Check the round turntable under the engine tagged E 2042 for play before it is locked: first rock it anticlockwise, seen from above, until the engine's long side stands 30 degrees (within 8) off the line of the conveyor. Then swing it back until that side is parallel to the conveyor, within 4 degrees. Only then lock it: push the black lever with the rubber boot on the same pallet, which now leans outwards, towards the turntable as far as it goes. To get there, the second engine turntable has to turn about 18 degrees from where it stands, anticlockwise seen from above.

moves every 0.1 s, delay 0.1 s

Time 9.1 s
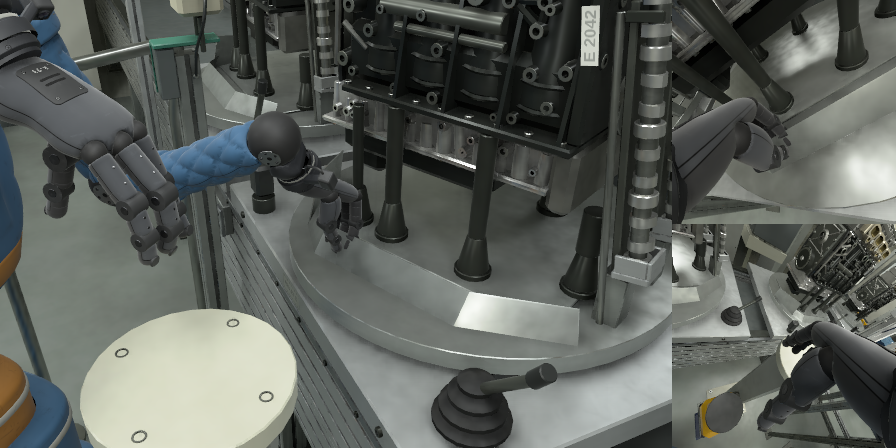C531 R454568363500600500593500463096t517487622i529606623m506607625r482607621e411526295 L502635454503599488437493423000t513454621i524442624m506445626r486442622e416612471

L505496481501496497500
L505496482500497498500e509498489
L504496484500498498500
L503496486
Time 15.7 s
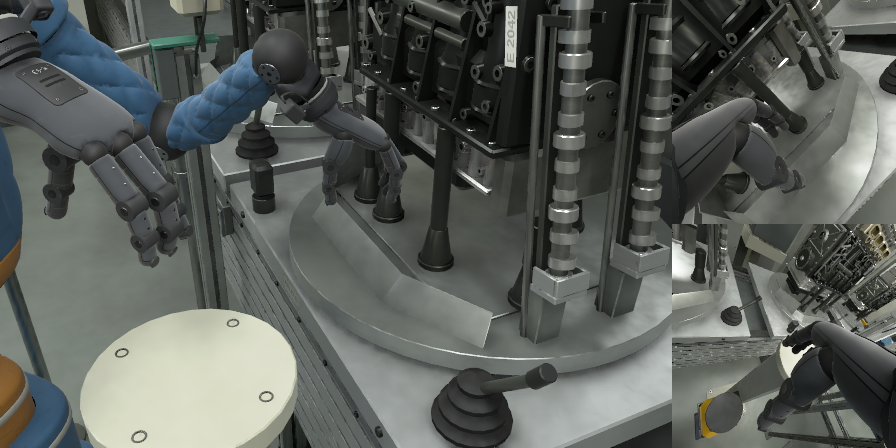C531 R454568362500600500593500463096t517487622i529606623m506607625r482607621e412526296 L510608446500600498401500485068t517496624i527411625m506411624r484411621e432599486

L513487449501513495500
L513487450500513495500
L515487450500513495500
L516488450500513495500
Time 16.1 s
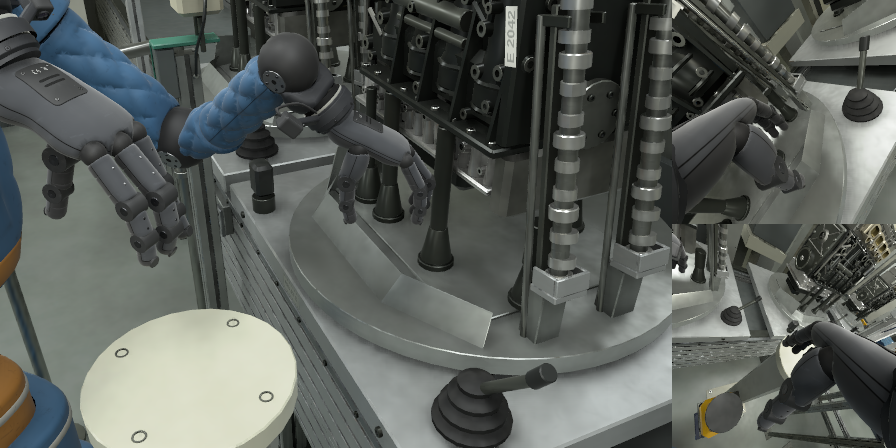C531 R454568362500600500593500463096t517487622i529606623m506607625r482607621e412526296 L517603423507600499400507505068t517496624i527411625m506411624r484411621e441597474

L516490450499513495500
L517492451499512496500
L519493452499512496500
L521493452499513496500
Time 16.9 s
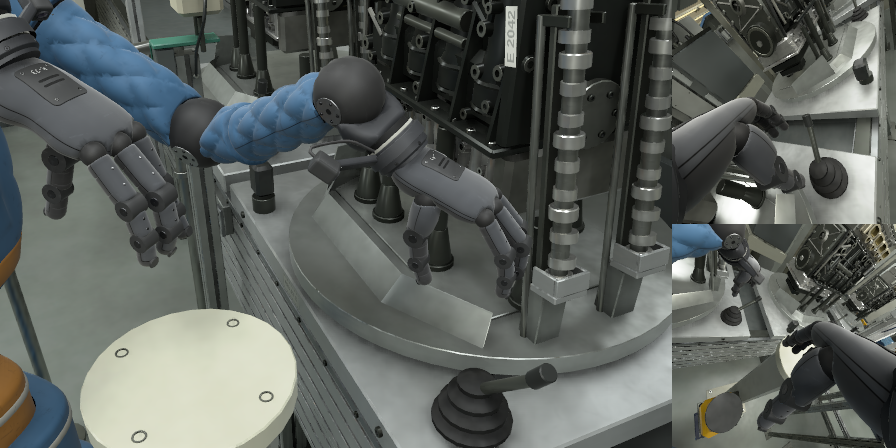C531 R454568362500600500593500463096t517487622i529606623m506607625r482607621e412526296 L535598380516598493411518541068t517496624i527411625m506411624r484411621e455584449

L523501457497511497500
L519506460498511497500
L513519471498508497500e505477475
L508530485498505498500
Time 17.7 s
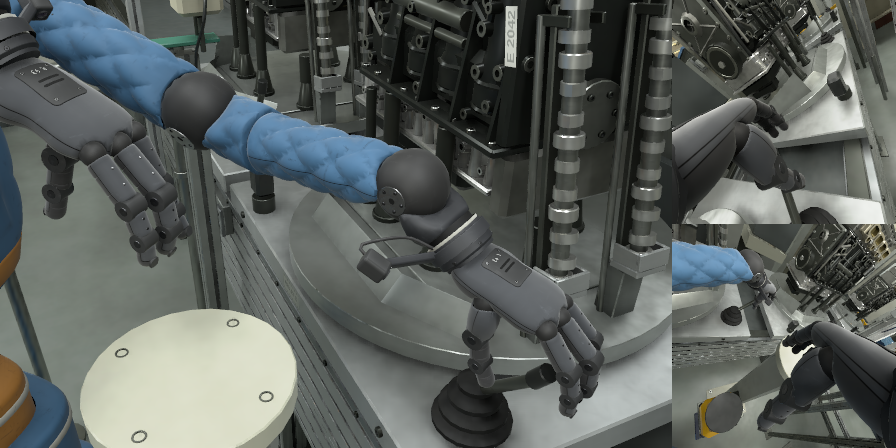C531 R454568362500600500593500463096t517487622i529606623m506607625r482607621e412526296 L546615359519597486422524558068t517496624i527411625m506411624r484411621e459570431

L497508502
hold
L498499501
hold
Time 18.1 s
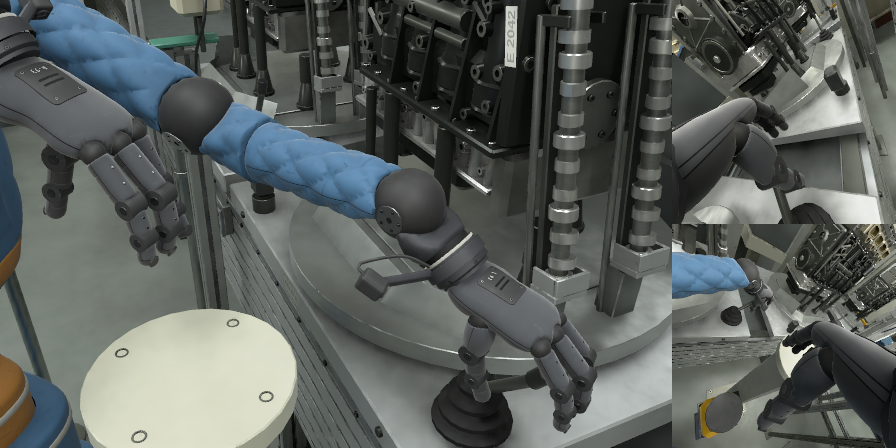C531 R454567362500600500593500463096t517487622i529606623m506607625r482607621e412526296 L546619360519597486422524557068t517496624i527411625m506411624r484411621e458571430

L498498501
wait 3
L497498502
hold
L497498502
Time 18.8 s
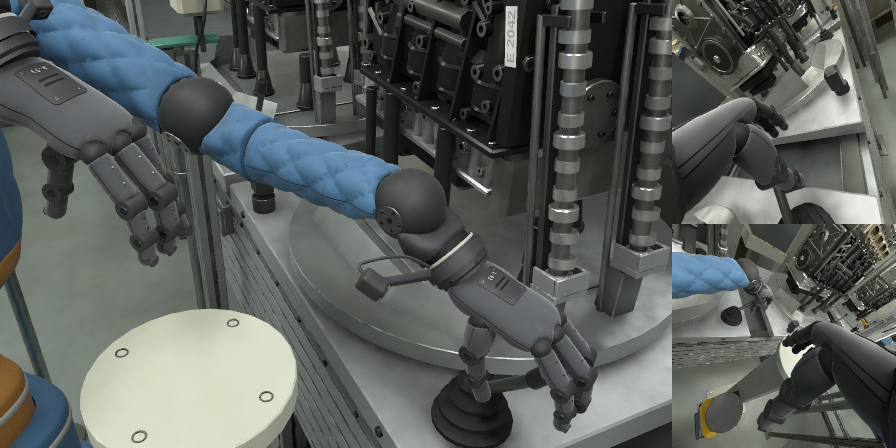C531 R454567362500600500593500463096t517487622i529606623m506607625r482607621e412526296 L546619360519597486422524557068t517496624i527411625m506411624r484411621e458571430

hold
L498498501
L497497502
L495495506
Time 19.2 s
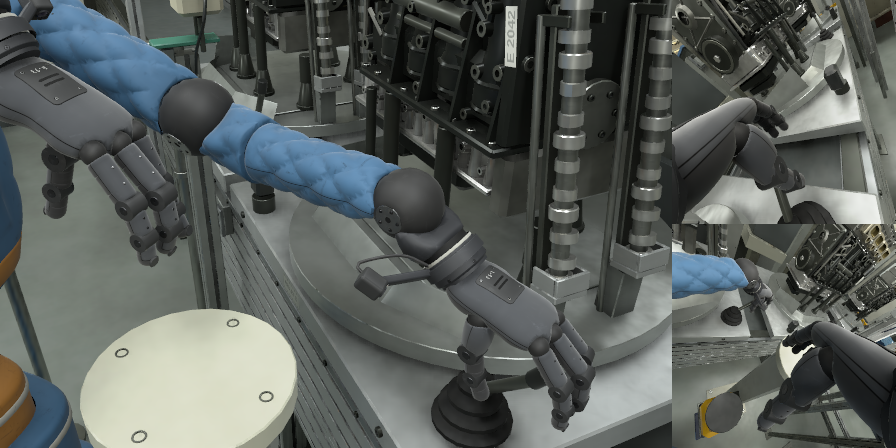C531 R454567362500600500593500463096t517487622i529606623m506607625r482607621e412526296 L546619360519597486422524557068t517496624i527411625m506411624r484411621e458572431

L494495512
L493494514
L492494514
L492494514
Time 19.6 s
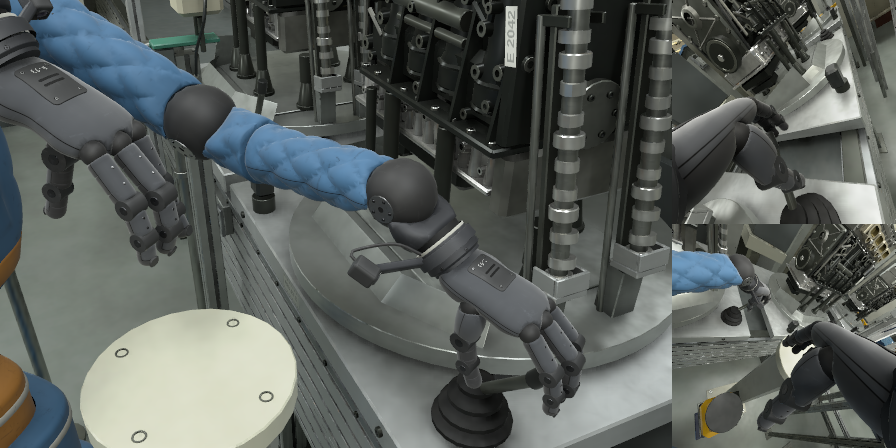C531 R454567362500600500593500463096t517487622i529606623m506607625r482607621e412526296 L544617364519597486422524557068t517496624i527411625m506411624r484411621e458576437

L493494515
L493494515m500505500
L493495514m500506500
L493497513m500507500
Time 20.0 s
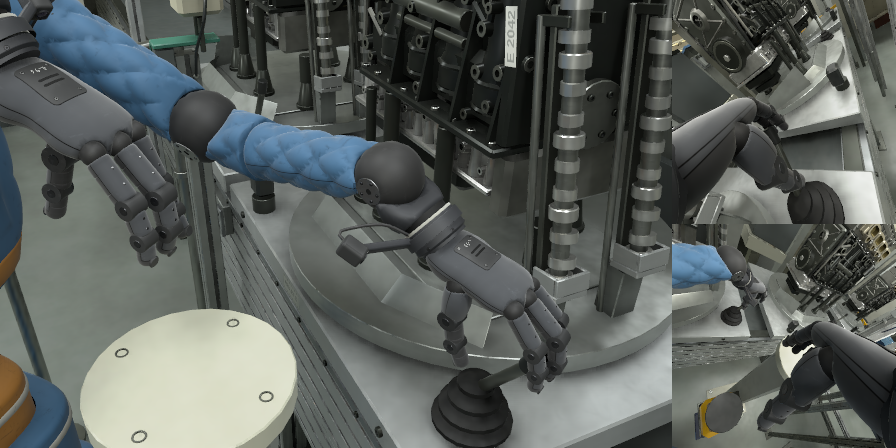C531 R454567362500600500593500463096t517487622i529606623m506607625r482607621e412526296 L542615370519597485422524557070t517496624i527411625m506407624r484411621e457580444

L493497513m500508500
L493497512m500509500
L494497511m500509500
L495497510m500504500
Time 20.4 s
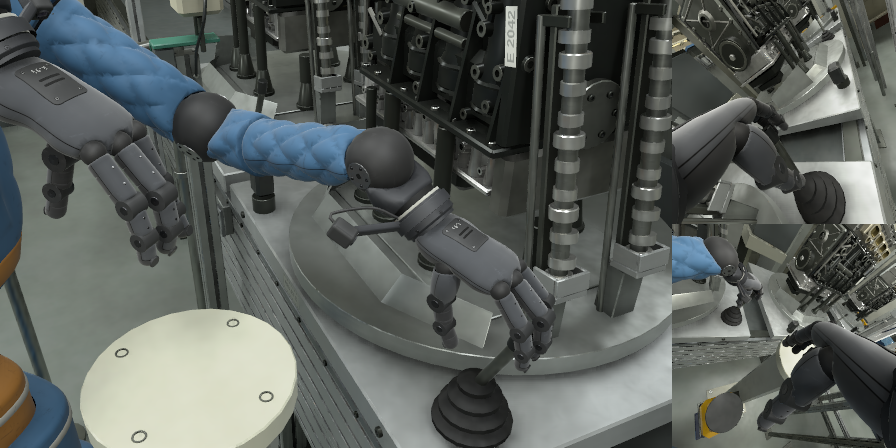C531 R454568362500600500593500463096t517487622i529606623m506607625r482607621e412526296 L540613375519597486422524557068t517496624i527411625m506411624r484411621e456583450

L496496509
hold
L498496506500499499500m500510500
Lm500512500
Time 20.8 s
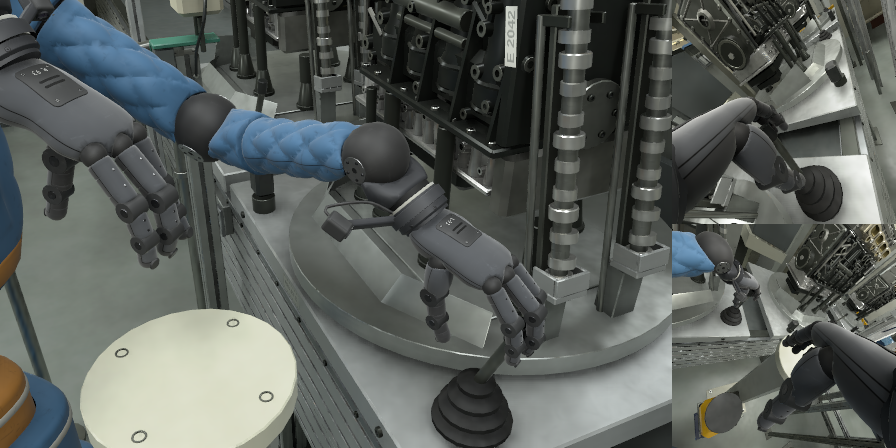C531 R454568362500600500593500463096t517487622i529606623m506607625r482607621e411526296 L538613376518597486422523558071t517496624i527411625m506405625r484411621e456584452

Lm500513499
L500494503t500507500i501493500m500507500r499493500
L502490499t500512500i501488501m500501501r499489500
L503483495t500516498i501487500m500493501r498483500
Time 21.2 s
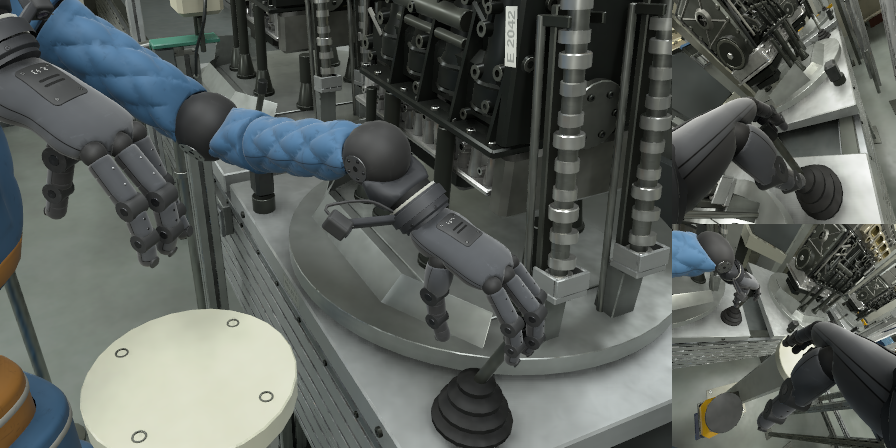C531 R454568362500600500593500463096t517487622i529606623m506607625r482607621e412526296 L538613376518598487422522559073t517497624i528410625m506405624r484410621e456583452

L504476490i501492499m500491501
L504469490i501495498m500489499
L500460495
L492455501e509486503
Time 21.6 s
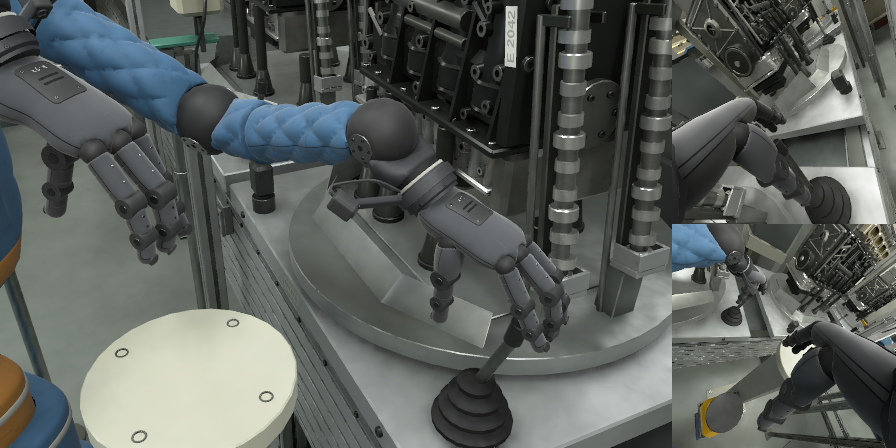C531 R454567362500600500593500463096t517487622i529606623m506607625r482607621e412526296 L540604374519597486422524558096t517512622i529398625m506397626r482394621e459579449

L482456505e506491509
L471461507e502498512
L462467507e499503513
L460472508
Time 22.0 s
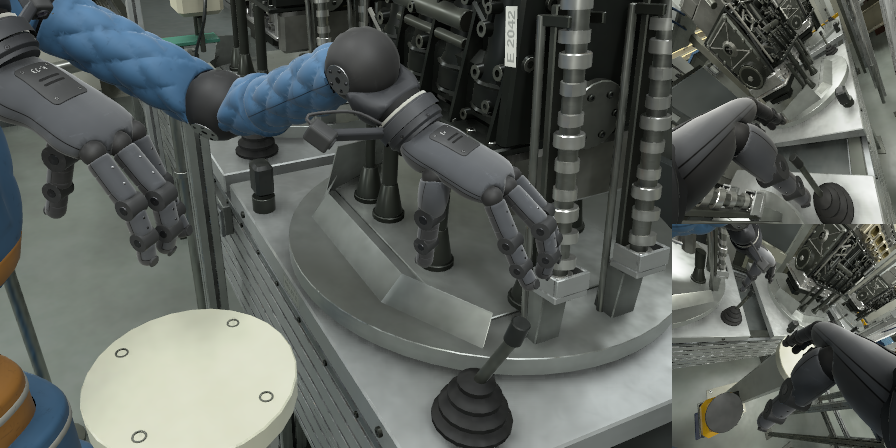C531 R454567362500600500593500463096t517487622i529606623m506607625r482607621e411526296 L533586375520597486422524557096t517513622i529398625m506393624r482393621e461576452

L464476508
L471481506
L479487504
L487492502
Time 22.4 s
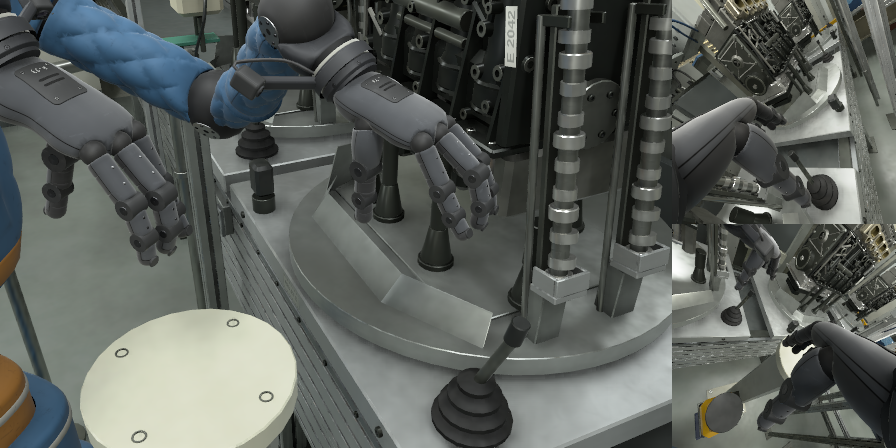C531 R454567362500600500593500463096t517487622i529606623m506607625r482607621e411526296 L518576378520597486422525557096t517513622i529398625m506393624r482393621e460578457

hold
L498497500
L499498500
hold
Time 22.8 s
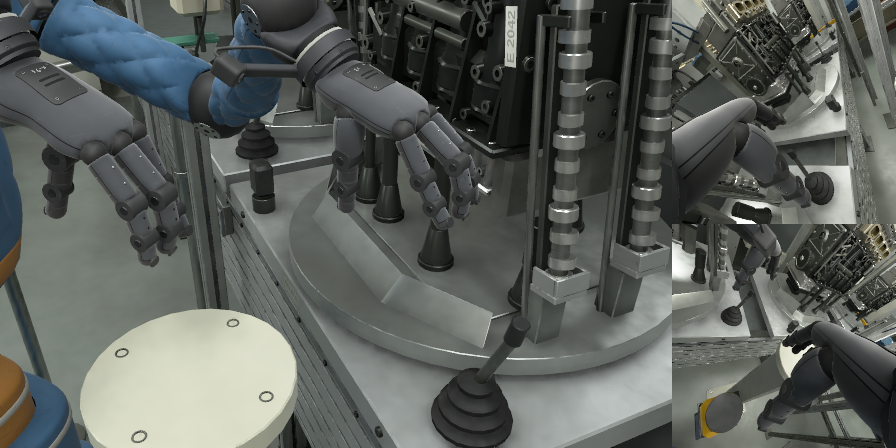C531 R454568362500600500593500463096t517487622i529606623m506607625r482607621e412526296 L515574379519597486422524557096t517513622i529398625m506393624r482393621e460578458

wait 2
L499499499
hold
L500499499
hold
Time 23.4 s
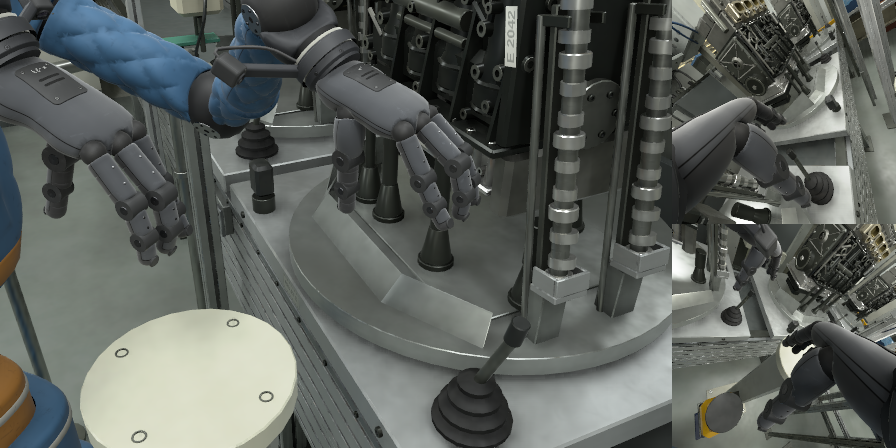C531 R454567362500600500593500463096t517487622i529606623m506607625r482607621e412526296 L515574378519597486422524558096t517513622i529398625m506393624r482393621e460577457

hold
hold
hold
hold
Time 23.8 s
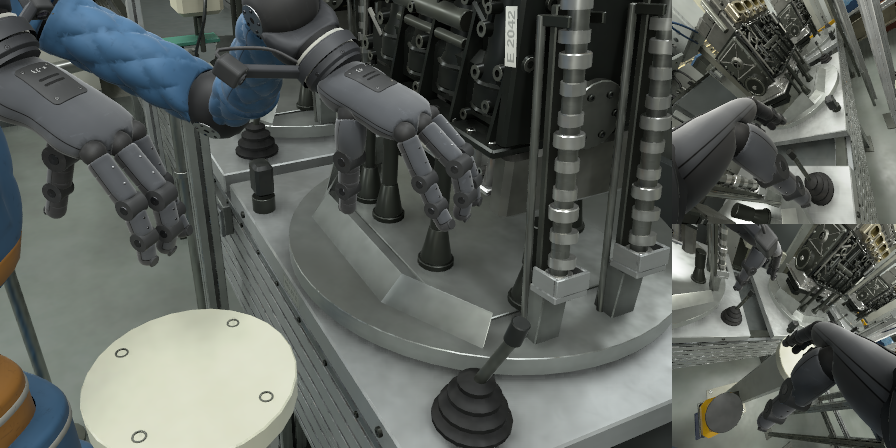C531 R454567362500600500593500463096t517487622i529606623m506607625r482607621e412526296 L516574378519597486422524558096t517513622i529398625m506393624r482393621e460577457

hold
hold
hold
hold
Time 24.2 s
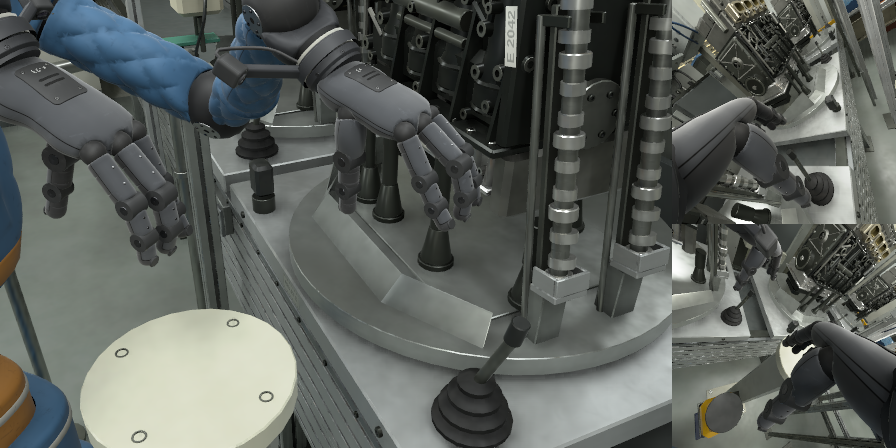C531 R454567362500600500593500463096t517487622i529606623m506607625r482607621e411526296 L516574378519597486422524558096t517513622i529398625m506393624r482393621e460577457

done
